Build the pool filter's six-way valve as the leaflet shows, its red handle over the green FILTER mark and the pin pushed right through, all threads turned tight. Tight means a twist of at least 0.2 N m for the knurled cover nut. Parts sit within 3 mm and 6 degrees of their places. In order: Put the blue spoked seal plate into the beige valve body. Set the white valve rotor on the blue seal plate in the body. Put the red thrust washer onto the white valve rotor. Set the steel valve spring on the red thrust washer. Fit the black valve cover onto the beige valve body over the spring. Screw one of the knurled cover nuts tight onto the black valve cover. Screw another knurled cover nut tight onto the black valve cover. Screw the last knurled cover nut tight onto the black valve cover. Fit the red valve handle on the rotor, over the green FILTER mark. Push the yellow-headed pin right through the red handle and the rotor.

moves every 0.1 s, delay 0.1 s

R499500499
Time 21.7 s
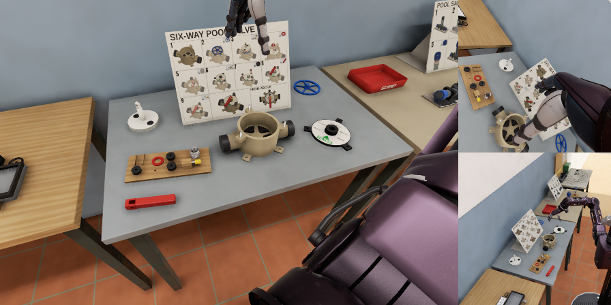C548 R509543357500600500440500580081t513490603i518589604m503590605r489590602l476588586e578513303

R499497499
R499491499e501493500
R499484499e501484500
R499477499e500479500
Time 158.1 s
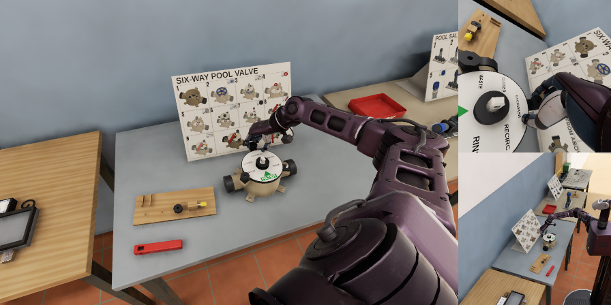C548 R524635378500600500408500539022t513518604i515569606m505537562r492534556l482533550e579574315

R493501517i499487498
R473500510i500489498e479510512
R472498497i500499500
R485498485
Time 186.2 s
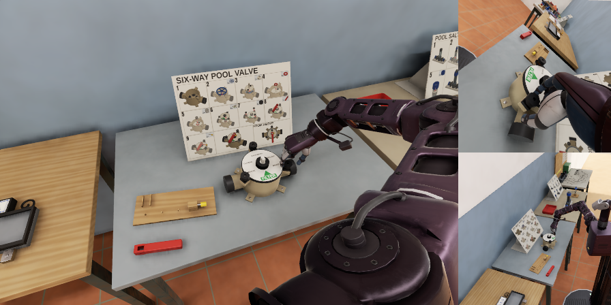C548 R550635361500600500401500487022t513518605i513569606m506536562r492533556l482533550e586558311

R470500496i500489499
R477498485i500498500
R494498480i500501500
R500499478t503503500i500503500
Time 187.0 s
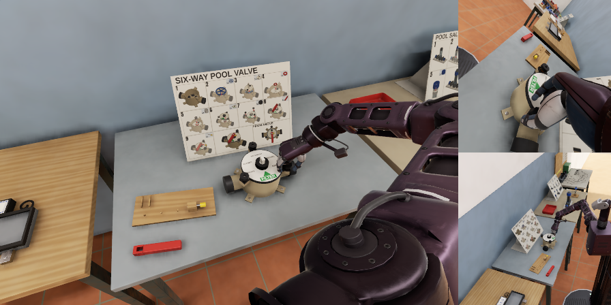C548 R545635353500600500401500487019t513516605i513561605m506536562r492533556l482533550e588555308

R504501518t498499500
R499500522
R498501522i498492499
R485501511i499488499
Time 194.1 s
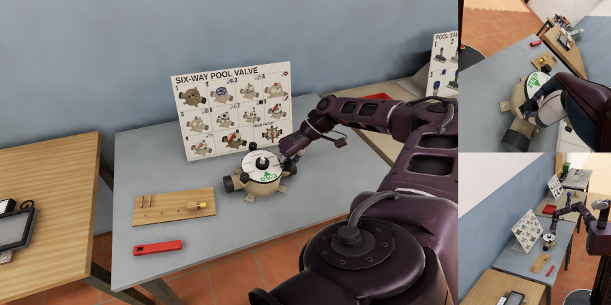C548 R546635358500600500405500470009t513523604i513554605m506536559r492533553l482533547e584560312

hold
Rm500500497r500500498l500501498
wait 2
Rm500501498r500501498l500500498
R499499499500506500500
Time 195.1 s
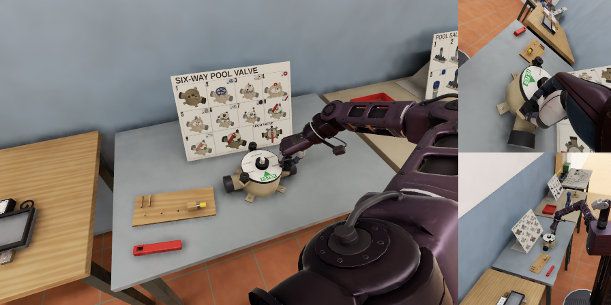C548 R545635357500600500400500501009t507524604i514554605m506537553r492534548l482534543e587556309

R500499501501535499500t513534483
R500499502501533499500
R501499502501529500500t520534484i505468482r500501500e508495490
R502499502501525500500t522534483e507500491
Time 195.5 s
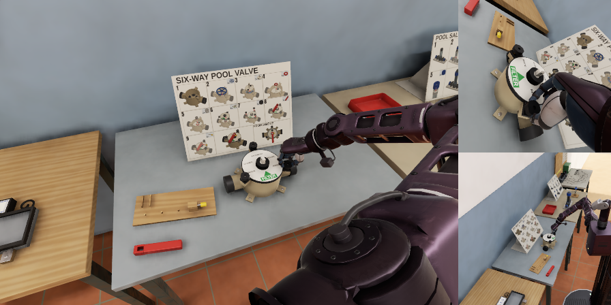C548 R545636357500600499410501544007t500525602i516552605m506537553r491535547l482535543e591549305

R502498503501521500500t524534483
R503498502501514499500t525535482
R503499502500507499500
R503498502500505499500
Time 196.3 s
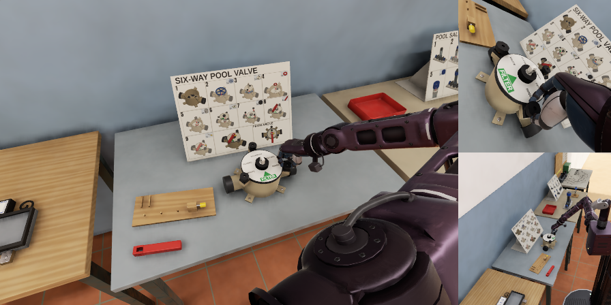C549 R544636357499600500426499567007t499525602i515551605m506537553r491536547l482535543e592548302

hold
R501499500500501499500t515521494i501482492
R503498501500501498500t502502500i500498500
R505497503t501498500i501502500
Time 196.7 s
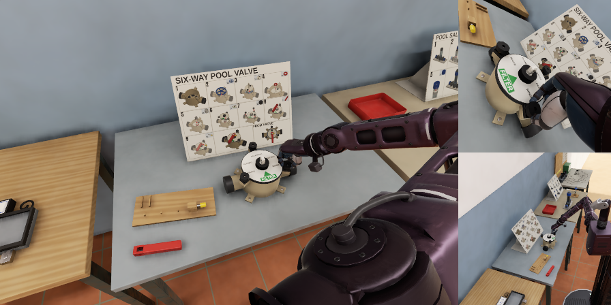C548 R544636357499600500426500567008t497524602i513551605m506537553r491536547l482535543e592548302

R506496503t502497500i502504500
R505496502500501499500t505490500i501510500m500500502r500500501l500500501
Rt509490502i499511500m500500505l500498502
Rt510493502i498511500r500498505l501498505
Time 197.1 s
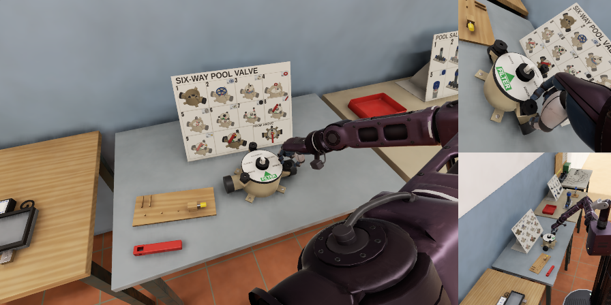C548 R546635358501600500426501568018t501518602i515559605m506537554r491536548l482535543e592547302

Rt509499502i498504500m499500505r500499503l500499503
Rt506501501i499499500m499500505l500500502
Ri499497500r500499503l500500501
Rt502501500
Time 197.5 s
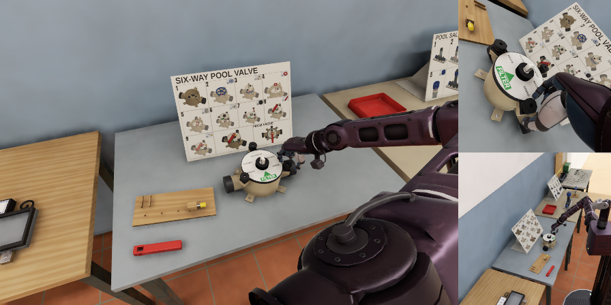C548 R546635358501600500427501568024t511514605i513565605m505537560r491535551l481534547e592547302

R497501500m500500501l500500501
Rr500500502l500500501
Rl500500501
hold
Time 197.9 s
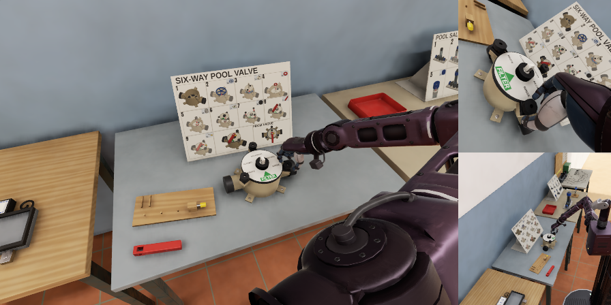C548 R546635358501600500427501568023t512515604i513564605m505537562r492533555l481534548e592547302

Rm500500501l501500501
R498498498
R498490498
R496481496500498500500
R489478487500493500500l500499501
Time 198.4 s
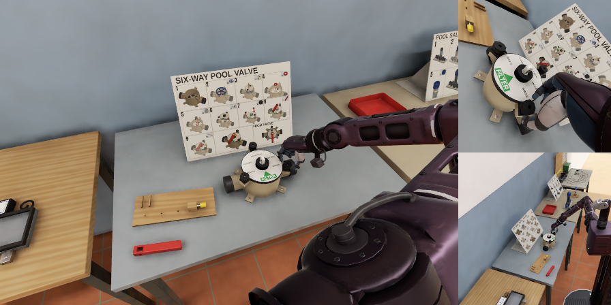C548 R546632358501600500426501568023t512515604i513564605m505537562r492533555l482534549e592546301

R483480478500487500500
R479485472500483500500
R477489470500482500500
R477497470500482500500
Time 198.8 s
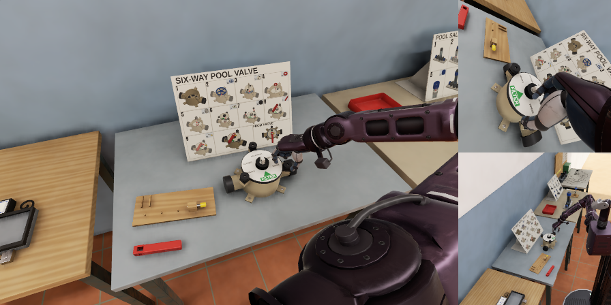C548 R539624348501600500414501551023t512515604i513564605m505537562r492533555l482533550e594542298

R476503471499482500500
R477507472499482500500
R478509472500483500500
R482508476500486500500
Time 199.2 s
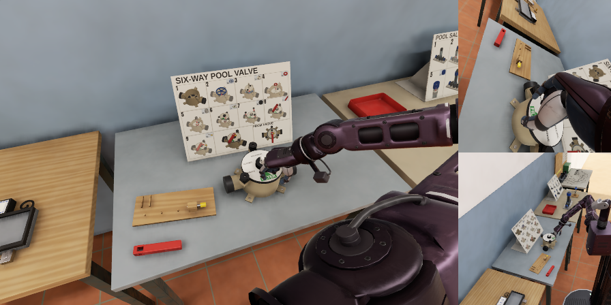C548 R529626336501600501404501527023t512515604i513564605m505537562r492533555l482533550e594543298

R486506482499489500500
R492503491
R496501496
R498500499500500500500
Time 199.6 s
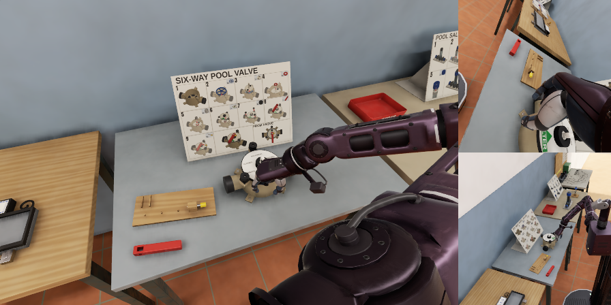C548 R525628330501600500401501514023t512515604i513564605m505537562r492533555l482533550e593545300

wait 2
Rt500498501i500503501m500500503
Rt500491501i501511501m500500515
R499500499t500482500i504518500m499516533
Rt501478498i506518499m499542538
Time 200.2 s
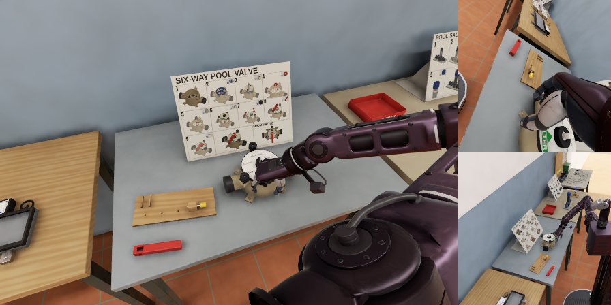C548 R525628330501600500401501514030t512510605i513571606m505536571r492533555l482533550e593545300

Rt501482498i505515498m500551528
Ri504508498m502538511
Rt500496499i502504499m501519501
hold
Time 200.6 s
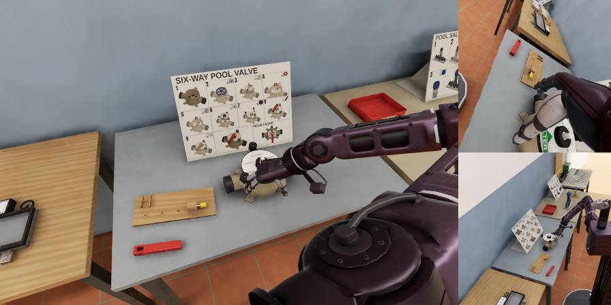C548 R525628330501600500401501514081t513490603i519588605m505585606r492533555l482533550e593545300

hold
hold
R493501498500496500500t500507501i500496501m500496500
R486502495500491500500t500517501i500488501m500489500
R479504493500487500500i500487501m500489500
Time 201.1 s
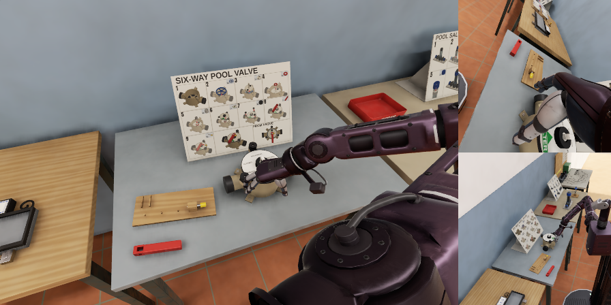C548 R524628329501600500401501512081t513491603i520588605m505588605r492533555l482533550e593546301

R473505491500484500500t500513500i500488500m500489500
R470505490500482500500t500512500i500489500m500488500
R470505489500481500500t500508500i500489500m500488500
R470505490500481500500t500504500i500494500
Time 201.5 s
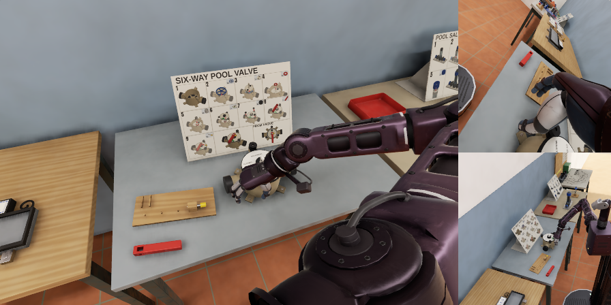C548 R514631326501600500401501488052t513509604i520573606m505574606r492533555l482533550e588554308

R470505489500481500500t500512499m500497499l500500499
R470505489500481500500t500502500i500497500m500496500l501500500
R470506490500481500500t501511498i500493499m500494498r500500499l500500499
R470506490500481500500t500497500i500497499m500497500r500501500l500500501e472519518
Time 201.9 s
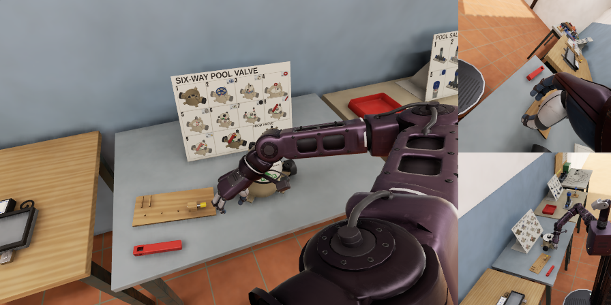C548 R501633322501600500408501460035t513519604i520566606m505566605r492533555l482533550e580565316

R470505489500481500500i500499500e470518517
R471505489500481500500r500500501
R471505489500481500500
R470505489500482500500
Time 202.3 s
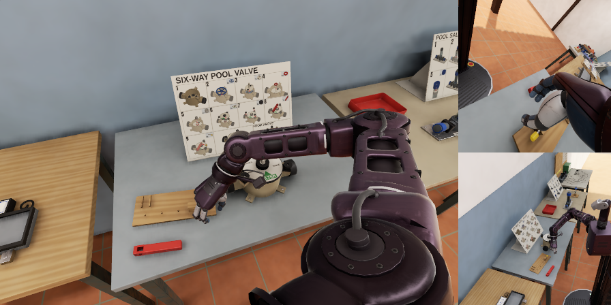C548 R488635317501600500424501435033t513517604i520563605m505563605r492534555l482533550e566574323

R470505489501482500500
R471505490501481500500
R471505490500481500500
R471505489500481500500
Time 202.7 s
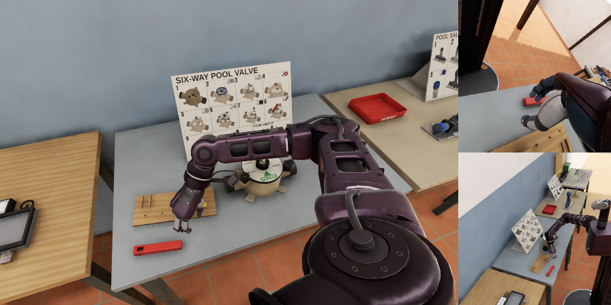C548 R476638313500600501445501416034t513516604i520563605m505563605r492534556l482533550e550581328

R471506488500481500500e458507503
R471506489500482500500e457499504
R471506489500482500500e455494503
R471506489500481501500e453491501
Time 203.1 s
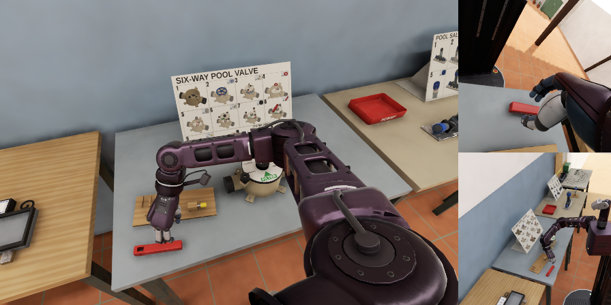C548 R463641309500600500471500404034t513516604i520563605m505563605r492534556l482533550e531584330

R471507489501481501500e452489498
R472508490501482500500e454493493
R476507491500484500500e459496490
R482505492500488500500e470496491
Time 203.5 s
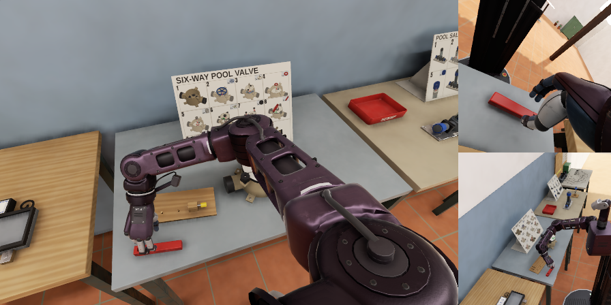C548 R450644305500600501499501400034t513516604i520563605m505563605r492534556l482533550e510580329

R488503494501493500500e481496494
hold
R499499498500499500500
R500499499
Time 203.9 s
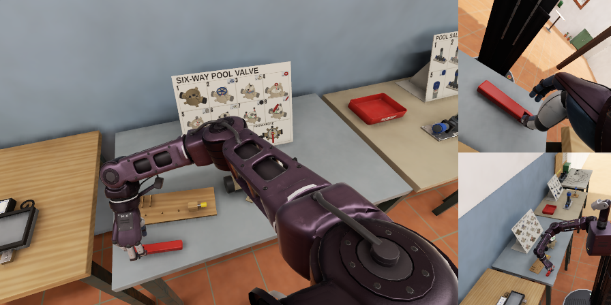C548 R445646303500600501512501401034t513516604i520563605m505563605r492534556l482533550e501579326

hold
R499501499
R500508499e498500499
R501515498e496500498
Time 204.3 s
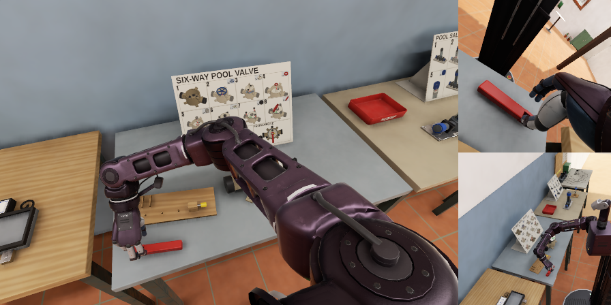C548 R445646303500600500512500401034t513516604i520563605m505563605r492534556l482533550e500579326

R501518499e495504496
R500518499t500505500i500494500m500495500
R500517499t500512500i500488500m500489500
R500513498i500488500m500489500
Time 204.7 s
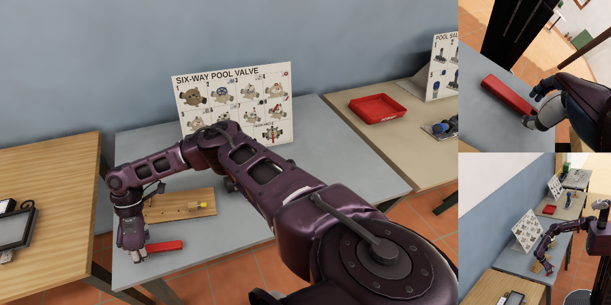C548 R445652303500600500512500401034t513516604i520563605m505563605r492534556l482533550e498581324

R500507498t500509500i500494500
Rt500502499m500499499
Rt501511497i499494498m500497498r500500498l501501498
Rt502520493i498490496m500493496l501500498
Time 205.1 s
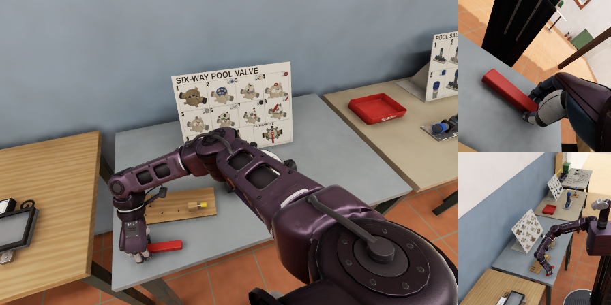C548 R445657303500600500512500401019t513522605i520554606m505554605r492534556l482533550e498583323

Rt502522492i498489496m500491497r500500497
Rt502523492i498488496m500490497l501500498
Rr500500498
Ri499488496r500500498l501500498
R500499500r500500498l500500498
R501490501
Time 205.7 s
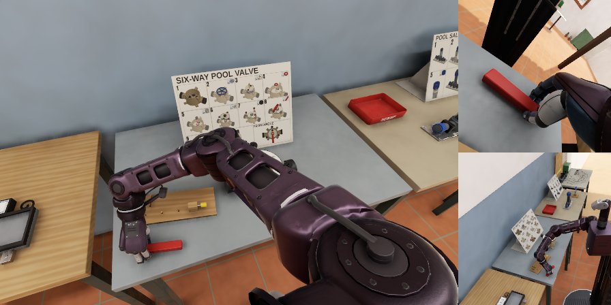C548 R445657303500600500512500401017t512524604i519553605m505553605r492534552l483533547e498583323

R505479502501502500500m499491496r500500498l500500498
R516474509501508500500
R529473518500514500500e543481522
R537478523499517500500t503522492r500501498l500501499e552481520
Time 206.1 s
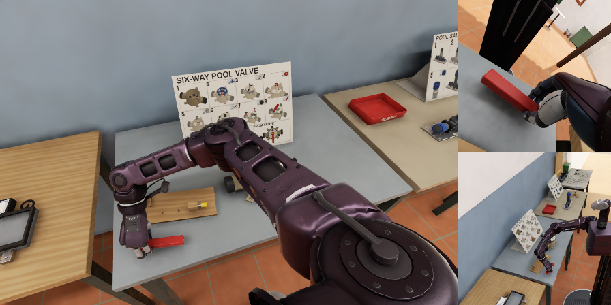C548 R449650305500600502507502400017t512524604i520553605m505553605r492533550l482533545e504579327

R540482524499519500500e555483515
R539483524500519500500
R539483524500519500500
R539484525500519499500
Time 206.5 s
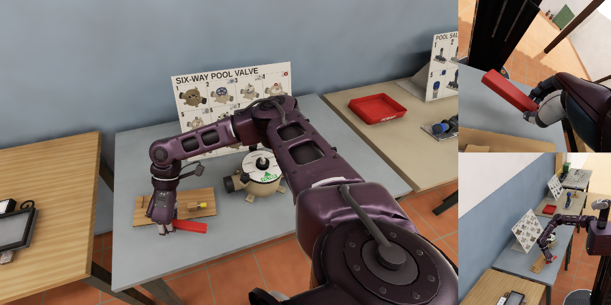C549 R463642314499600501483501401017t512524604i520553605m505553605r492534548l482534544e527571334

R539484525500519499500r499501499l500501499
R539484525500519500500e548485493
R539484524499519500500e545485490
R539484524499519499500e542487487
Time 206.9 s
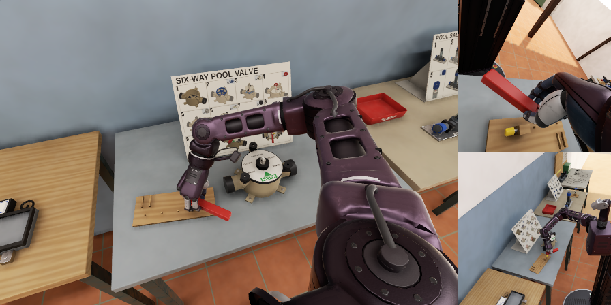C548 R482634327500600501452501412017t512524604i520553605m505553605r491535548l482535543e550565332

R539484525500518499500
R539484525500519500500
R539485524500519500500
R539486525500518499500
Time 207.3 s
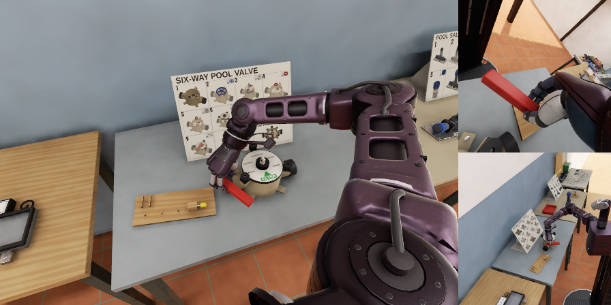C548 R498628337500600501432500427017t512524604i520553605m505553605r491535547l482535543e568560325

R539486525500519499500
R537488524500519500500
R536489523500518500500
R530492520501514499500
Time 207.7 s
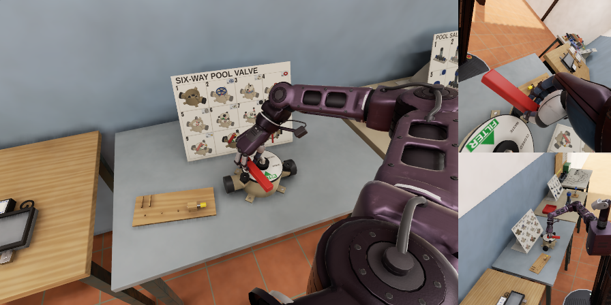C548 R517621349500600500412500453017t512524604i520553605m505553605r491535547l482535543e579557317

R522497514501511499500t504523492r500501499
R512503508500506499500
R505509503500502500500
R501511500500501500500
